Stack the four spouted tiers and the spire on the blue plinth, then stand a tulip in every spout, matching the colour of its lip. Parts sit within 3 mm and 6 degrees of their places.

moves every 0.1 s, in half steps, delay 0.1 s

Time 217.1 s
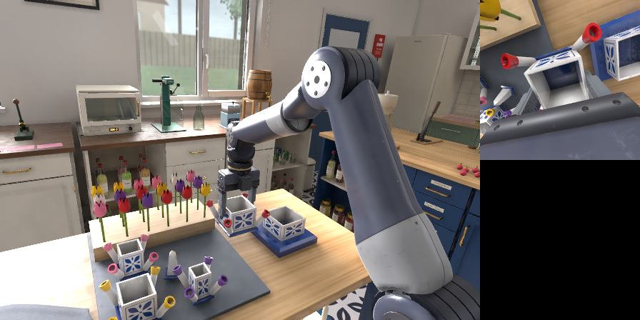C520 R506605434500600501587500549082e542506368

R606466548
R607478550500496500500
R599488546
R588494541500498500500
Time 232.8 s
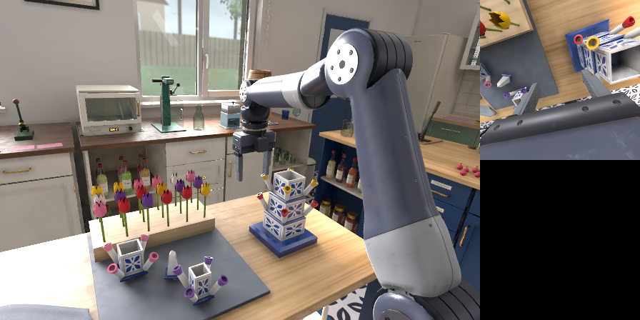C520 R511581435504600502585495552080e547501361

R396540451498502504500
R396542451
R396540451
R396540451500500503500
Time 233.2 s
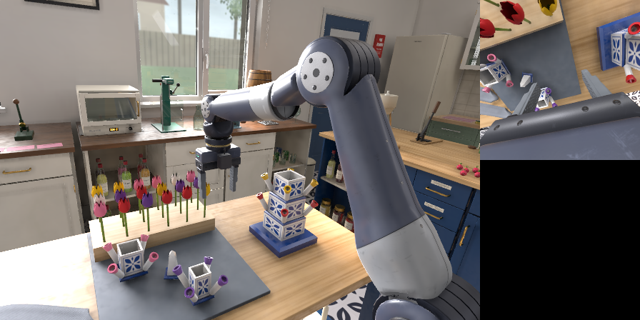C520 R487590424503600501586497551080e536505361

R396542451
R396544451500500503500
R397542450
R397540450500500503500
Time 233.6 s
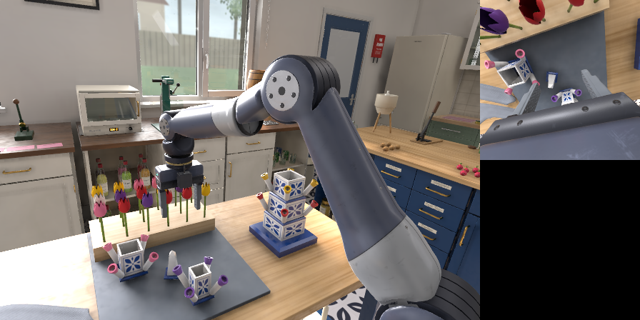C520 R463600413502600501586498551080e522512360

R402540453498500504500
R414540459
R441536472
R467528482
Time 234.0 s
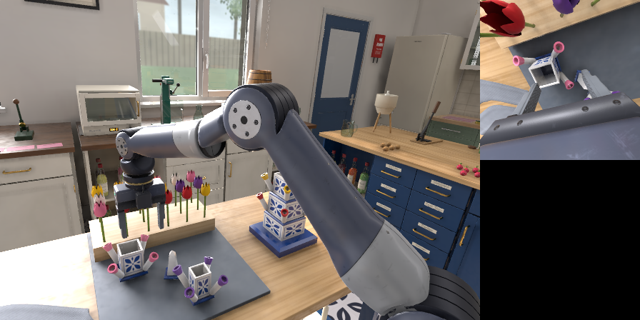C520 R442609403501600500586499551080e509523359

R488514494
hold
R503498500
hold
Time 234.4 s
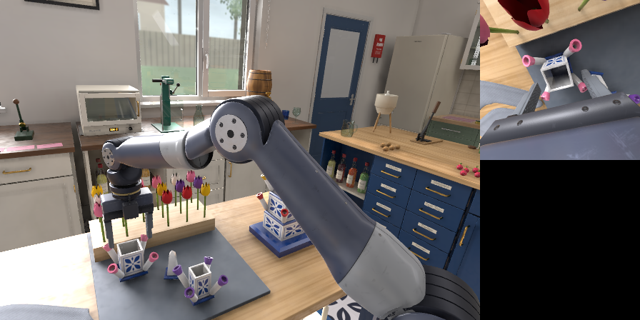C520 R437613401501600500586500551080e505527359

hold
hold
R506496501
R507496502
hold
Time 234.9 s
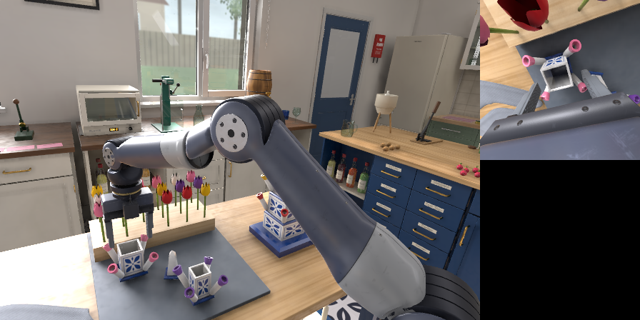C520 R437613401500600500586500551080e505526359

hold
hold
R498510494500502500500
R494522492
R495534494
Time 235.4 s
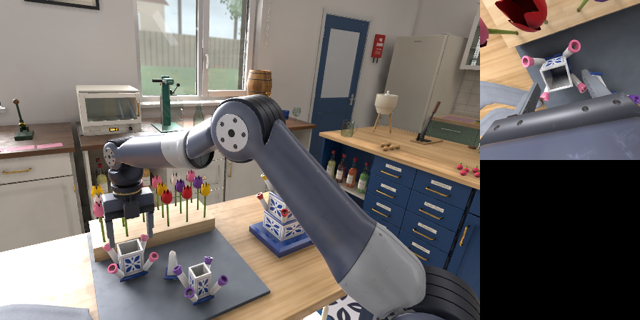C520 R437614401500600500586500551080e505527359

R500540497
R503536498
R503524500
R503510500
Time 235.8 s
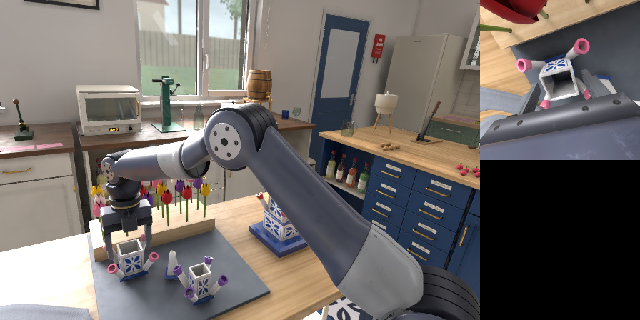C520 R436622400501600500586500550080e503530360

hold
hold
R503498500501500502462
hold
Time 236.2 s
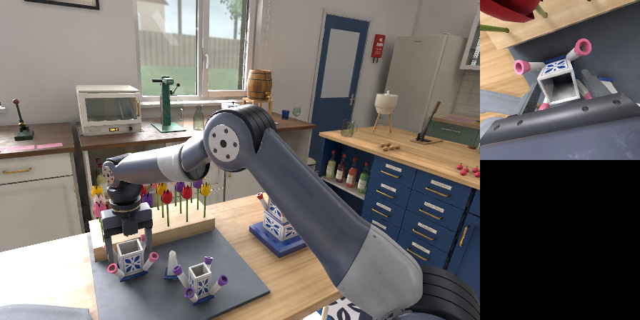C520 R436624400500600500586500550080e503531360

R503498498500500500500
hold
hold
R503498500
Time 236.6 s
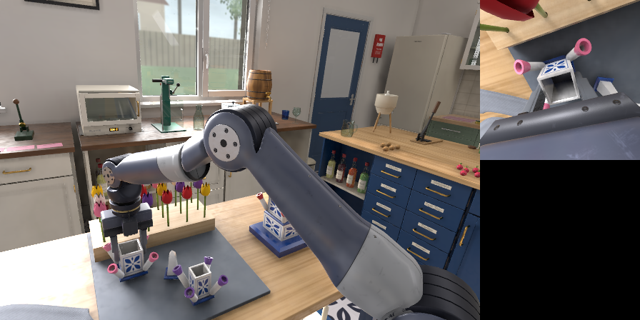C520 R436624400500600500586500550054e503531360

hold
hold
R503478500
R508456504
R526434515502498503500
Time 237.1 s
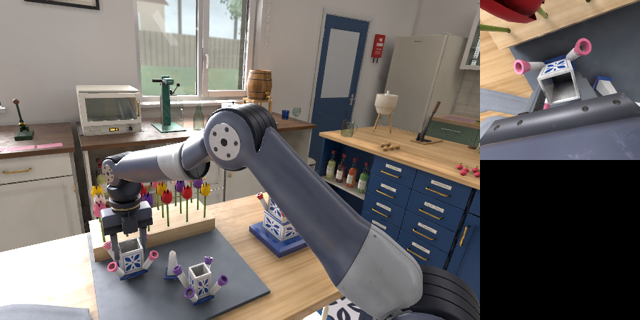C520 R436621400500600500586500550054e503530360

R547422530505498504500
R570418543505498504500
R584426549504498502500
R592434546503498500500
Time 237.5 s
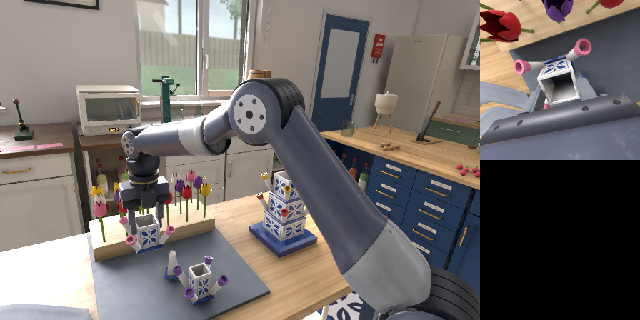C520 R448606408498600503586500552054e512519359

R597438542
R603438540
R604442539499500498500
R604444539498500497500
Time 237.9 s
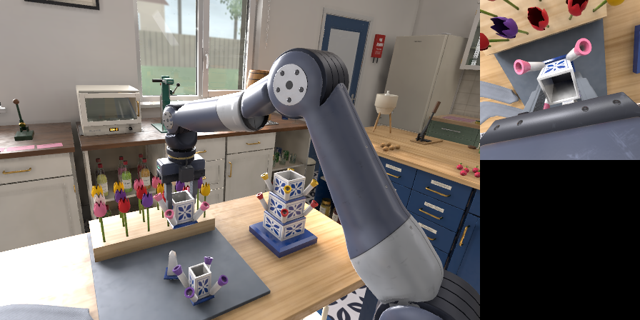C520 R469593417498600504585500552054e527509359

R606444541
R606442541499500498500
R604442542
R601444542499500498500
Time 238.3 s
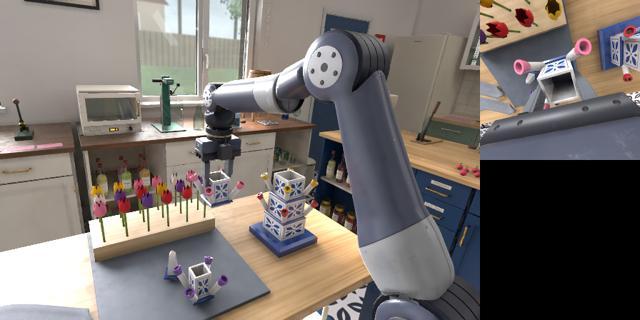C520 R491581427499600502585500552054e539502358

R602444543
R604446545499500498500
R604450545
R606456548
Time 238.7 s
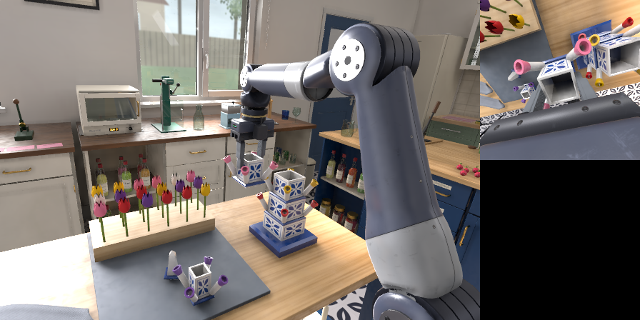C520 R514570436500600501585500552054e549499359

R604466549499498498500
R600478550
R589490546500500500500
R564502532
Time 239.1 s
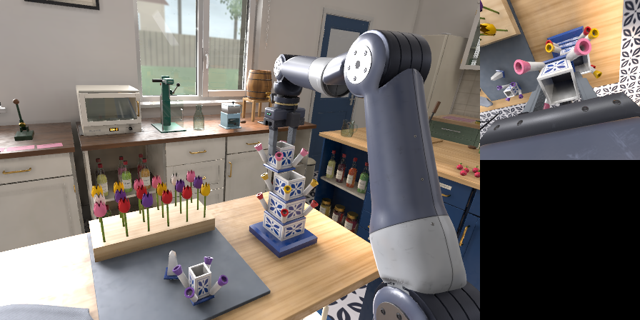C520 R536564447500600500585500553054e556501364

R539512518500500500500
R516508508
hold
hold
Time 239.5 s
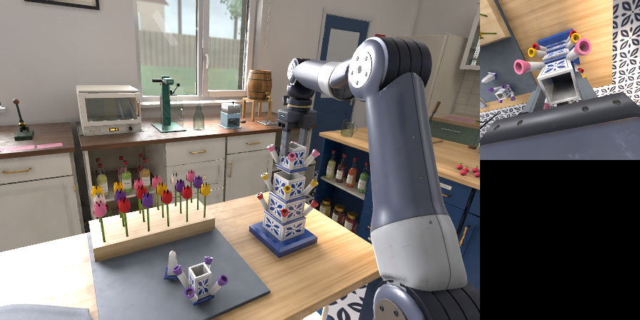C520 R543566451500600500585500553054e559502368

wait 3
R499498496
hold
hold
R500496497
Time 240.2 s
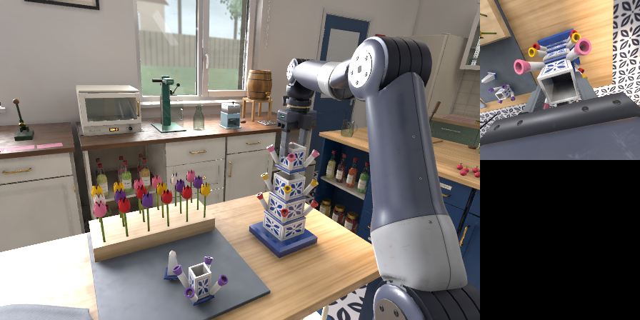C520 R543566451500600500585500553054e559502367

hold
R500498497
R502508499
R502520499
R503522498500502500500
R503516498
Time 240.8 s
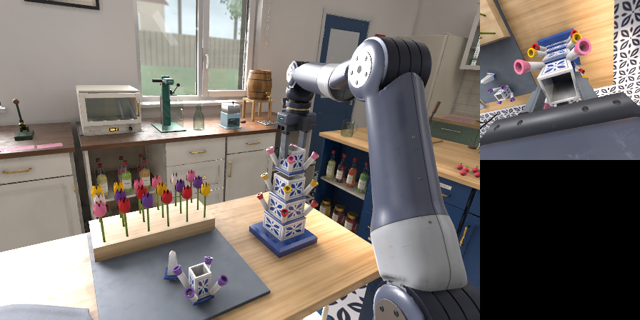C520 R543568451500600500585500553054e559502368

R502510499
R502508499
R500504497
R500500497
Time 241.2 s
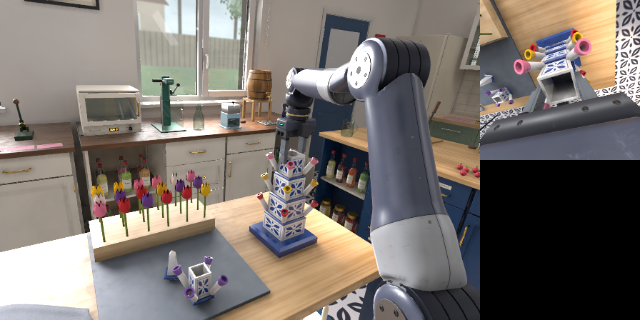C520 R543572451500600500585500552054e559503368

hold
hold
R502496499
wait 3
R500498497500500500518
hold
hold
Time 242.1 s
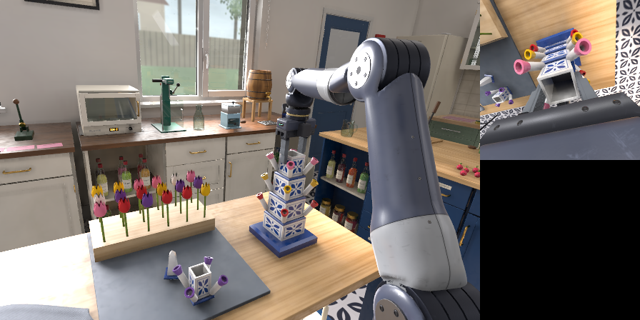C520 R543572451500600500585500552056e559503368

hold
R502500499
hold
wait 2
R500480497
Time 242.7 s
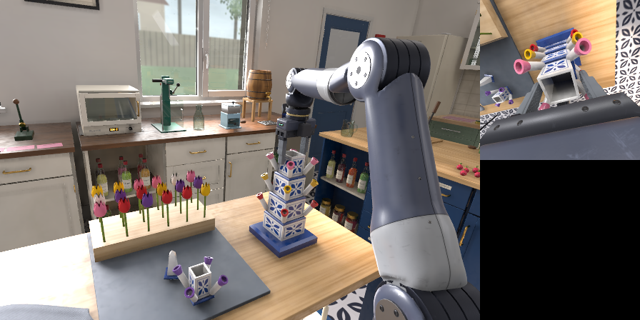C520 R543572451500600500585500552072e559503368

R500460497
R495450494
R489452486502500499500
R470462463502500496500
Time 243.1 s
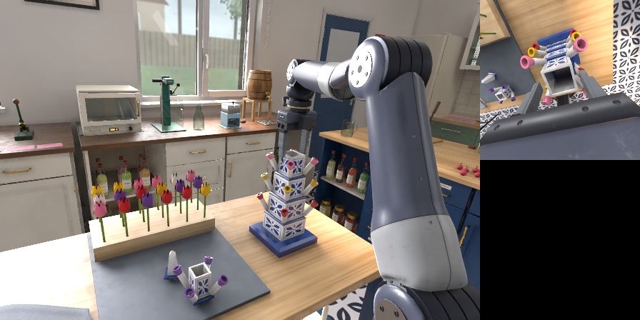C520 R543565450500600500585500552072e559502367

R450476437502502496500
R434490419502502496500
R426506408502502496494
R426526408
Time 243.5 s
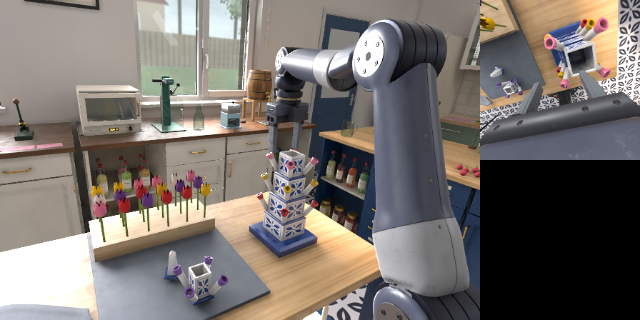C520 R533560439503600502586496552072e557497357

R430542410499500498500
R435558416
R436570421500502503500
R440574427
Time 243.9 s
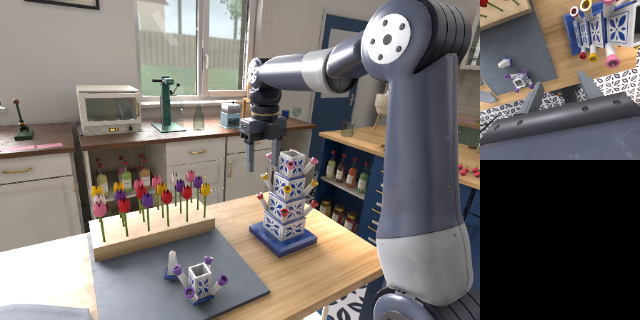C520 R516569419505600502586494551066e554493345

R440578427498500504500
R439580428
R437580430498500504500
R437578430498500504500
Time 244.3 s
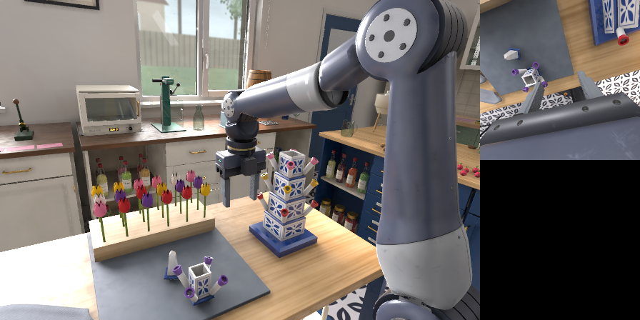C520 R503586403503600502586496551066e550493342

R437578430498500504500
R442574436498500504500
R449570446
R468558464
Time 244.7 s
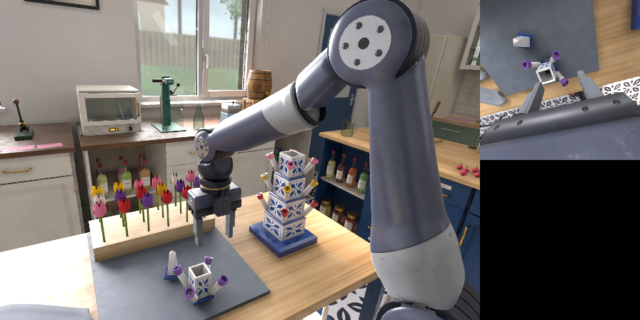C520 R489603388501600501586498551066e541496343

R484544482500500503500
R496522495
hold
R503498500
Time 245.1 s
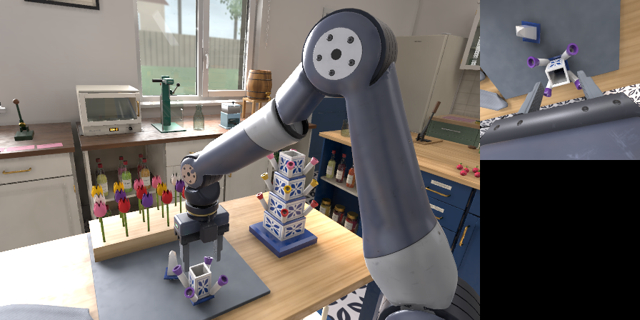C520 R484613383500600500586499551066e535498345

hold
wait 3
R502498503
hold
R503500500
